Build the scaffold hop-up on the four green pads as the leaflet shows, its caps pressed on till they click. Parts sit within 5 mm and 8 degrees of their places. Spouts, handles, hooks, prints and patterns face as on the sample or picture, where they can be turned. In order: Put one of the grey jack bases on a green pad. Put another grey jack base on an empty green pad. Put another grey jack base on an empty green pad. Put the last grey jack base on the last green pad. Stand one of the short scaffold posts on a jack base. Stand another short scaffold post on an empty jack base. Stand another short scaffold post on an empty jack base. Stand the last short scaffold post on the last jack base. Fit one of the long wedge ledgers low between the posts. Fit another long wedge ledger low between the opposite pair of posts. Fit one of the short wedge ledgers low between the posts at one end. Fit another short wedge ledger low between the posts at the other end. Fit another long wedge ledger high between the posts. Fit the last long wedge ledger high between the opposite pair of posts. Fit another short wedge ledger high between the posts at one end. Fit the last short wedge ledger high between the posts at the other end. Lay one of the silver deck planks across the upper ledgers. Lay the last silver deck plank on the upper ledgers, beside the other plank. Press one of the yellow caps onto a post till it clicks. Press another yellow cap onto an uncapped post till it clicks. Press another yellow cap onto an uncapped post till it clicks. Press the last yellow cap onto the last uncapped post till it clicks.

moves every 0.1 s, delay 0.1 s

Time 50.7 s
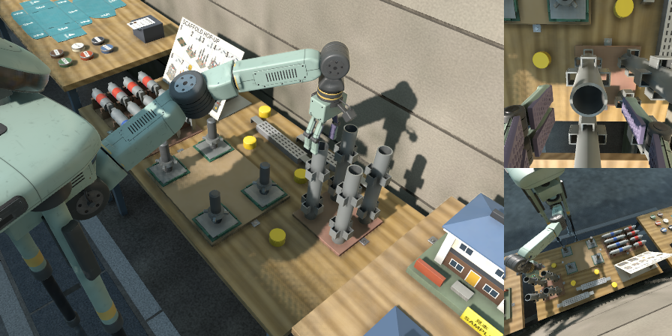C544 R550687475500600500578500563072e463650478

R500529500
R500523500
R500517500500500500460
R500510500500500500460
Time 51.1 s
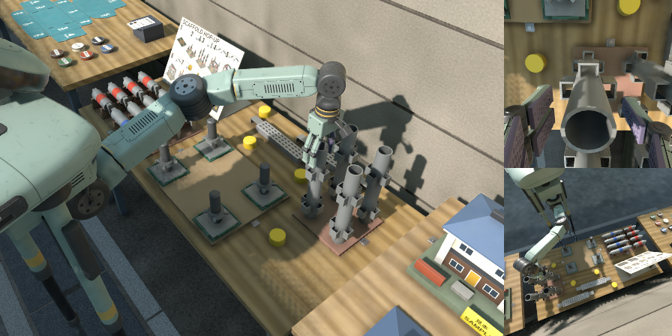C544 R550699475500600500577500563073e461656483

R500505500500500500460
R500502500500500500460
R500501500500500500460
R500500500500500500460
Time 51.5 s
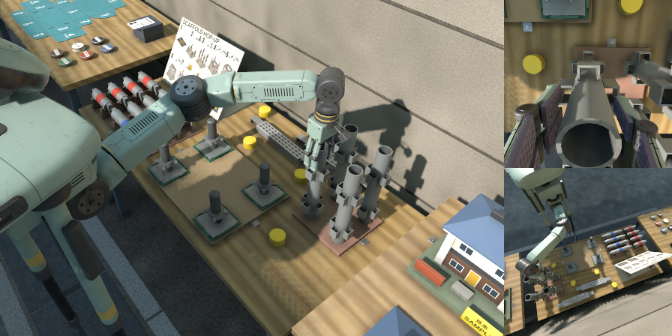C544 R550702475500600500578500563051e461657483

R500499500500500500460
R500499500500500500490
R500499500500500500490
R500499500500500500490
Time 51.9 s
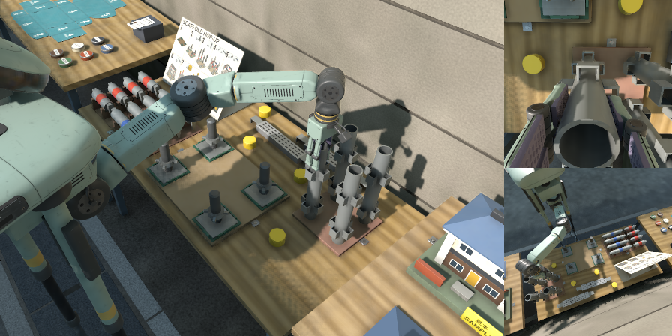C544 R550702475500600500578500563041e461657483

hold
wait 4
R499498500
hold
hold
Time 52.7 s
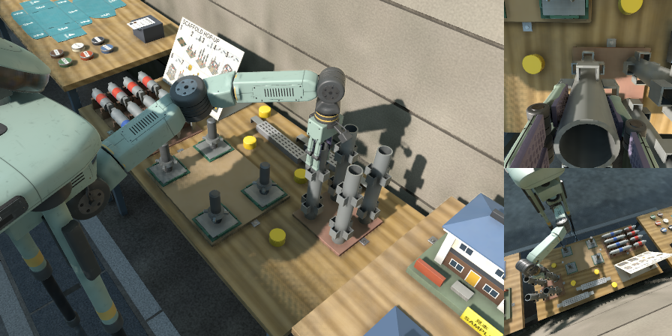C544 R550702475500600500577500563041e461657483

hold
R500487499
R500475499
R499464499
R496458500
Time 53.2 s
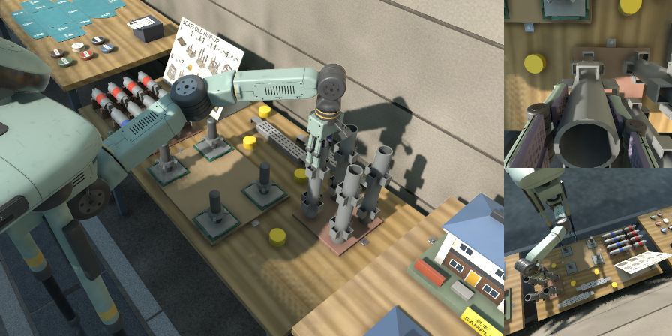C544 R550698475499600500577501563041e462655482

R488462503
R479466506
R468467510
R460463511
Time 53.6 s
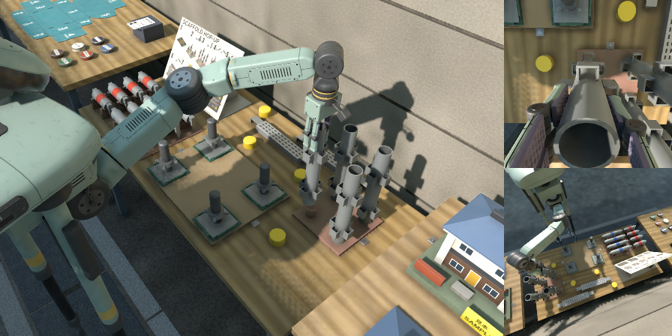C544 R545684476500600500578500563041e459648482

R457464512
R456465512
R455468513
R453470515
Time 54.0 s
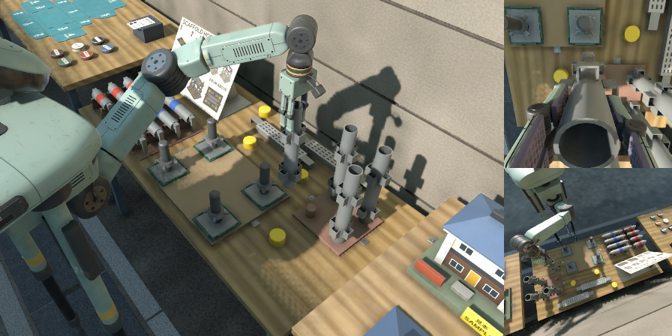C544 R527670481500600500577500563041e443640490

R451474517
R451478518
R450483520
R449487521
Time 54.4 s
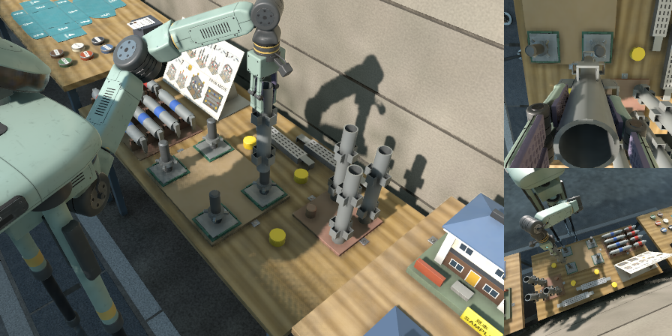C544 R507660488500600500577500563041e425635497

R449490522
R450492522
R450494523
R450495523e453504504
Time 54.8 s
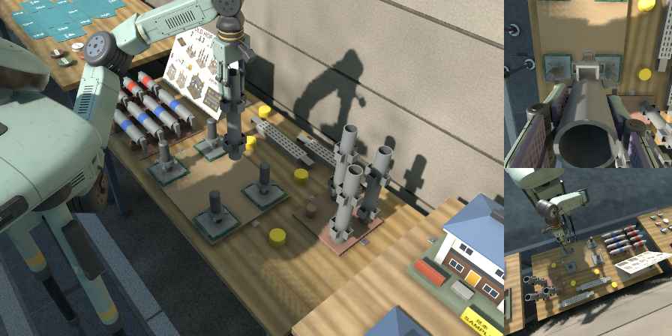C544 R485656498500600501578499563041e404636502

R450496524e452502500
R450497524e453502496
R449499524e453502493
R451499524e455502490
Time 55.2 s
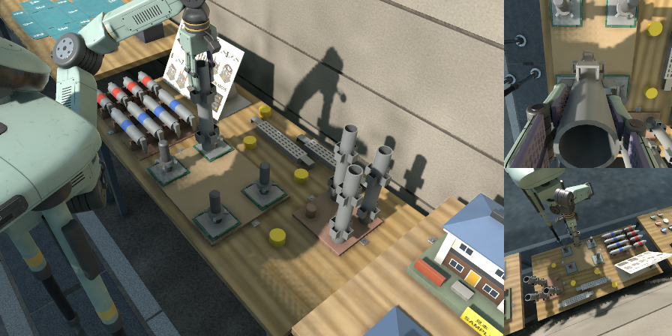C544 R464656508500600500578500563041e384637503

R451500524e457502488
R450502524e459504486
R452505523e462507487
R455507521e466509488
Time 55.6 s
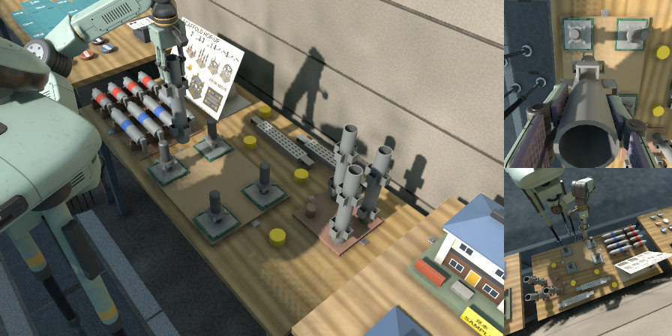C544 R442658518500600500578500563041e365639498

R466508515e474509491
R476507510e482509495
R489502505e492504498
R497498501e498500499
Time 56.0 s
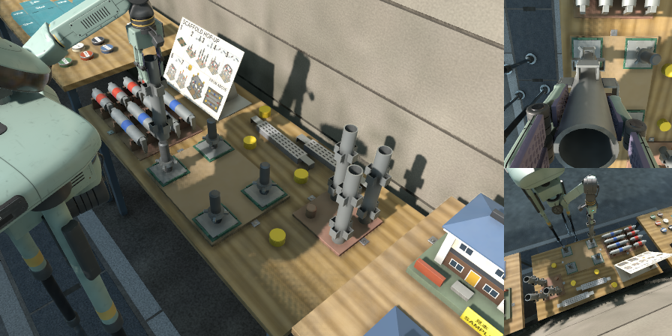C544 R427662525500600500577500563041e353643494

Re500499499
hold
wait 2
R500501500498500499500e498500498
R500505501497500498500e496500497
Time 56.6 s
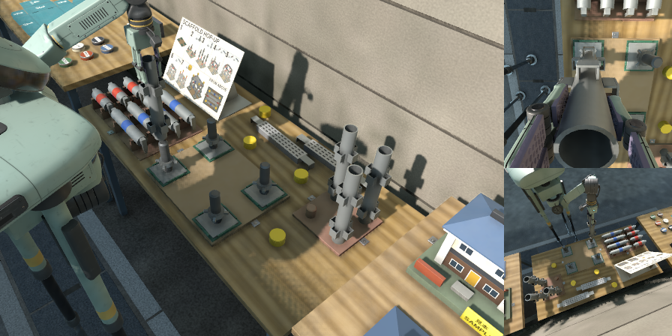C544 R426663525500600500578500563041e352644494

R499507501e495499496
R500507500499500500500e495497495
R500508499e496499496
R500509500e496503499
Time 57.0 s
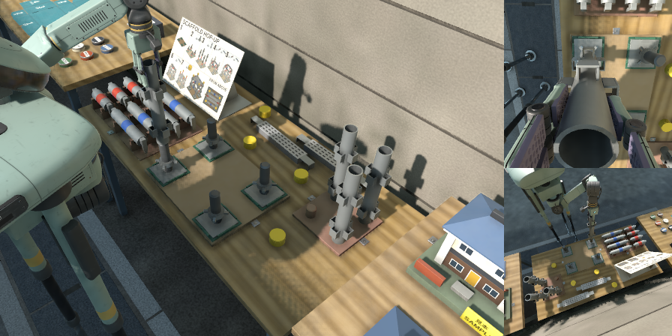C544 R426667526502600497577501563041e351644493

R499514500500500500500e494507500
R499518499e494509501
R500521499e493511501
R500522500e495511502
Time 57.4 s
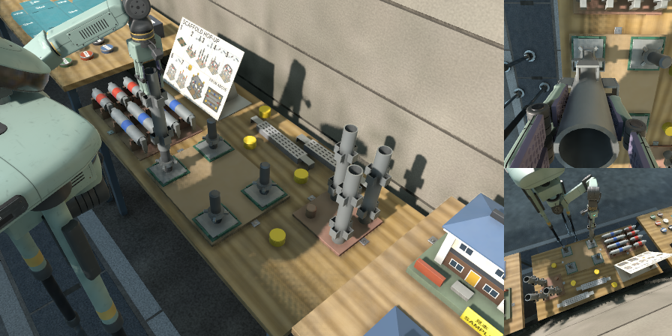C544 R426674526502600497578500563041e348647493

R500519500e495510501
R500515500e496508501
R500510500e497505501
R500508499e497504500
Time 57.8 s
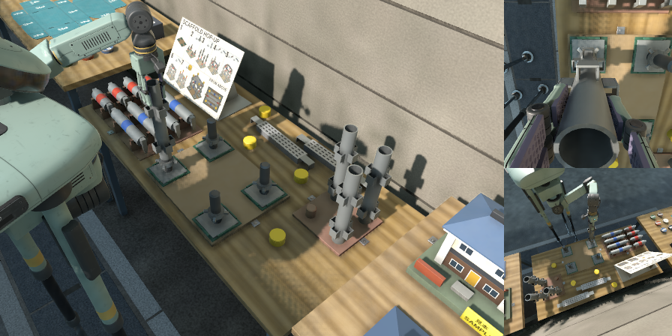C544 R426684526502600497578500563041e346652494

Re498502500
hold
R499498500
hold
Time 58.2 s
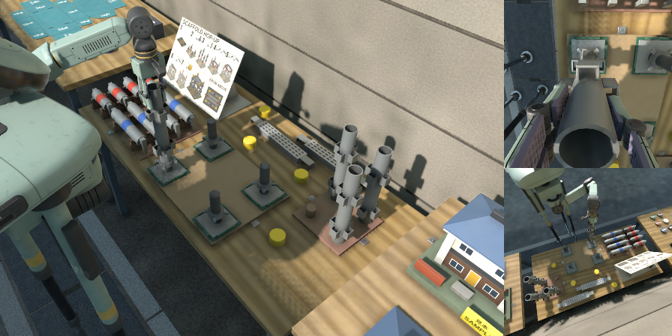C544 R426687526502600497578500563041e346653494

R500501500500500500527
hold
R500500500
hold
